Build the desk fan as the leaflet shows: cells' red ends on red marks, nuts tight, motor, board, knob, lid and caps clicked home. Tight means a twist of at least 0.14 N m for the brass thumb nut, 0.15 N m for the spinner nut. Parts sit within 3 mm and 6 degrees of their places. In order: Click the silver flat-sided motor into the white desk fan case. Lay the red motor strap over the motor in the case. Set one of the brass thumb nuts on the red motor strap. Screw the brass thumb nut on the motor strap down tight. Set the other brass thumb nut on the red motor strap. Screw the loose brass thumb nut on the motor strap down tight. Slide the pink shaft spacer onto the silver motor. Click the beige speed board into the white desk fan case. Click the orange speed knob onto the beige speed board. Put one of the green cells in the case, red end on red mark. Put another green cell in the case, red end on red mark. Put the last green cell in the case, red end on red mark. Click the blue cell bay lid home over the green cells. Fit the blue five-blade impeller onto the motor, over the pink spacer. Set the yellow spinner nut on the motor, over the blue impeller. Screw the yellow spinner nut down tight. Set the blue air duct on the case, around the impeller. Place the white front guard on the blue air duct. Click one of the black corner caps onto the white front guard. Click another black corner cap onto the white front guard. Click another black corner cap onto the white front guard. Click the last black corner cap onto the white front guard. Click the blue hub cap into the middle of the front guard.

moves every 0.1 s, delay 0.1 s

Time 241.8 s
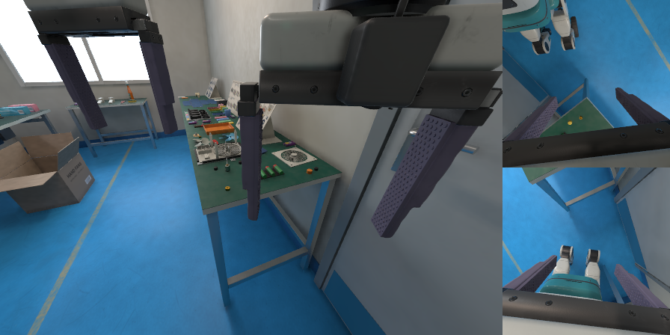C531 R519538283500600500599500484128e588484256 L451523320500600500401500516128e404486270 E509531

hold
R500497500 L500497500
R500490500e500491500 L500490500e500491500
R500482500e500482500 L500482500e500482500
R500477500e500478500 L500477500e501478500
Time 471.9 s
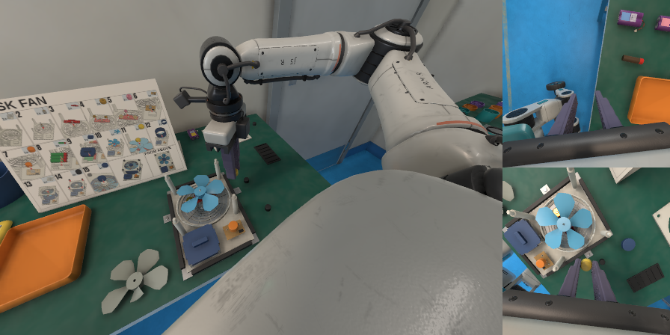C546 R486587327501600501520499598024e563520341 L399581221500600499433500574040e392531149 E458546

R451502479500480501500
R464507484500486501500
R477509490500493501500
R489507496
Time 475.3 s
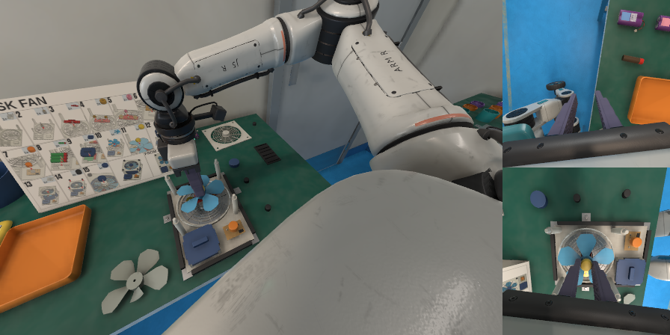C546 R466593318500600500522500402024e537509338 L399581221500600499433501574040e392531149 E458546

R501500500500557500500
R501500500500557500500e497488494
R501500500500558499500
R501500499500558499500
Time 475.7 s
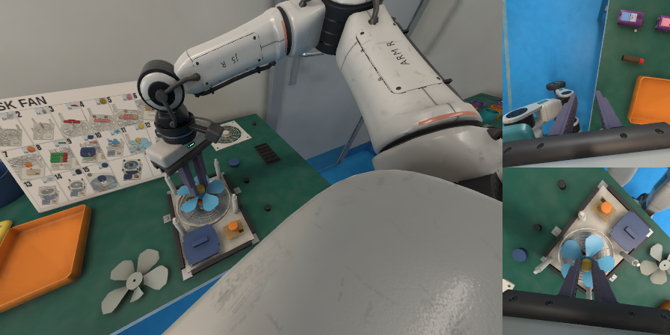C546 R466593318499600500439499421024e537505336 L399581221500600499433500574040e392531149 E458546

R501500499500558500500e497488493
R501500499500558500500
R501500499500558500500
R500500499500558500500e495485490
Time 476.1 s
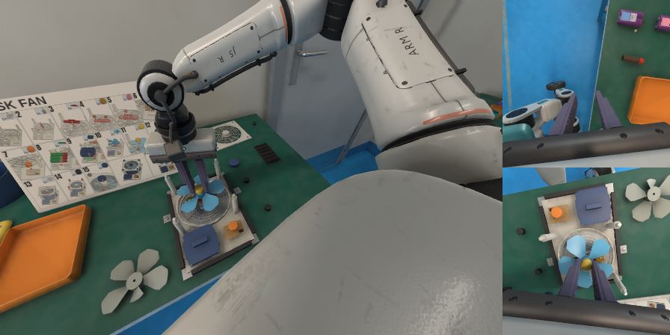C546 R466593319499600500400499497024e536500333 L399581221500600499433501574040e392531149 E458546

R500500499500558500500
R500500499500554500500
R500500500500533500500
R500500500500511500500
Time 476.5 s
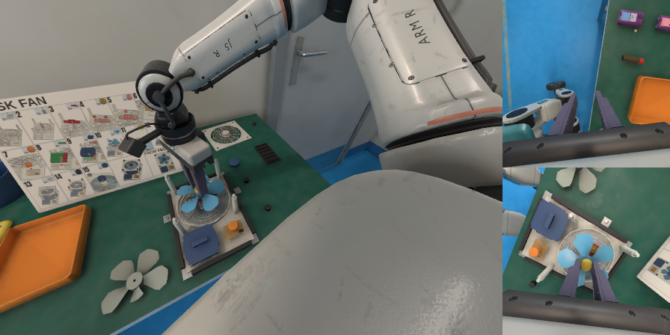C546 R466593318500600500432499574024e534493329 L399581221500600499433501574040e392531149 E458546

hold
hold
R500500500500500500511
hold
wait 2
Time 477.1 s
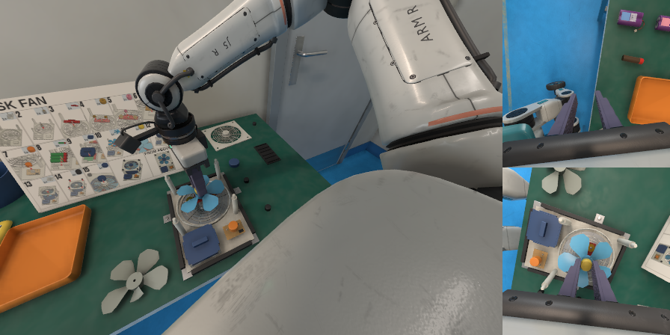C546 R467593319500600500440500580024e534493328 L399581221500600499433500574040e392531149 E458546

hold
hold
R500500500500487500500
R500500500500465500500
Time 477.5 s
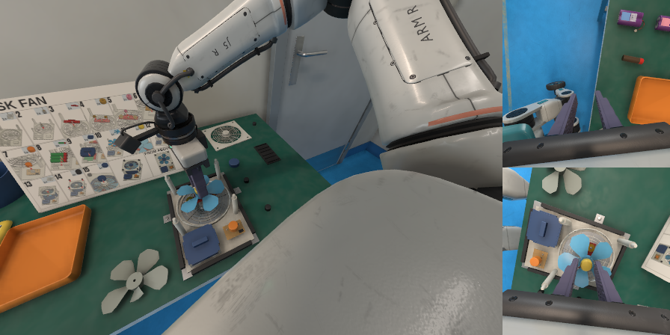C546 R467593318500600500438500578035e534493329 L399581221500600499433500574040e392531149 E458546

R500500500500449500500
R500500500500444500500e503512508
R500500500500443500500
R500500500500444500500
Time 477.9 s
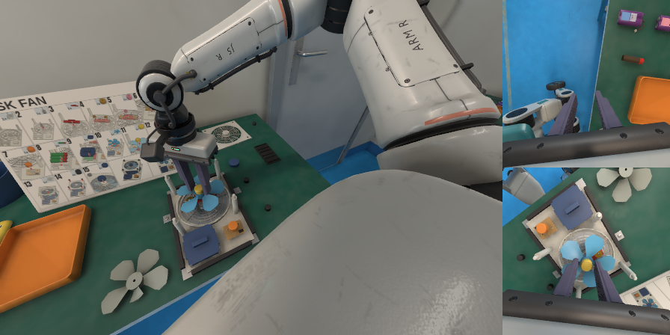C546 R467593318500600500401500514035e535498332 L399581221500600499433500574040e392531149 E458546

R500500500500444500500
R500500500500443500500e502511506
R500500500500443500500
R499500500500444500500
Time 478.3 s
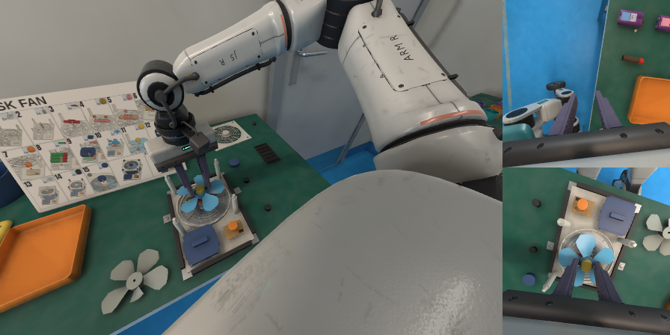C546 R467593318500600500425500434035e536503335 L399581221500600499433500574040e392531149 E458546

R500501500500444500500e501509504
R500500500500443500500
R500500500500443500500
R500500500500444500500
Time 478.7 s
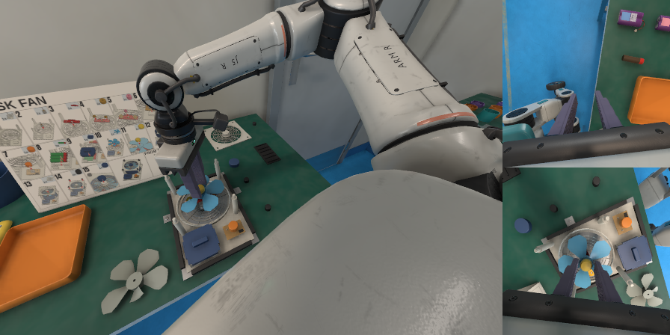C546 R466593318500600500501500400035e537508337 L399581221500600499433500574040e392531149 E458546

R500500500500444500500e501507503
R500500500500443500500
R500500500500443500500
R500501500500444499500e500506502
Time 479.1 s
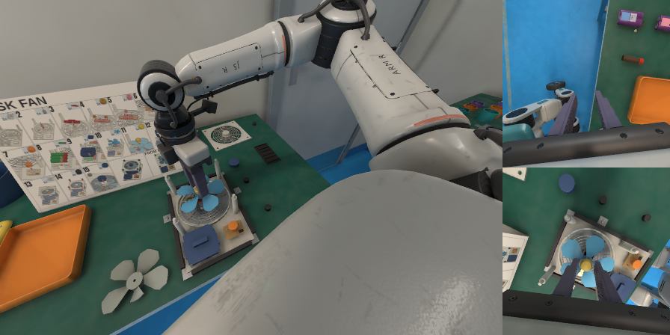C546 R466593319500600500576500435035e538512339 L399581221500600499433500574040e392531149 E458546

R500500500500444500500
R500500500500443500500
R500500500500443500500
R500500500500443500500e499505501
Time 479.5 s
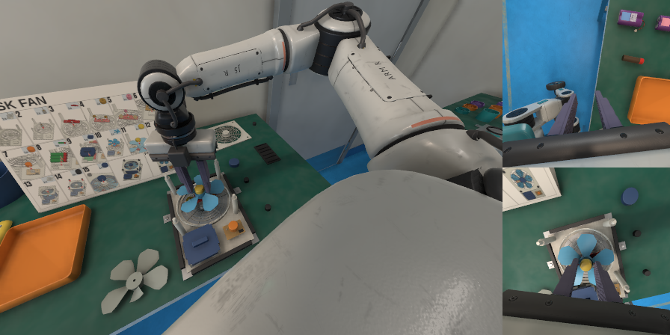C546 R467593318500600500599500516035e538515340 L399580221500600499433500574040e392531149 E458546

R500500500500444500500
R500500500500444500500
R500500500500443500500
R500500500501443500500e500503501
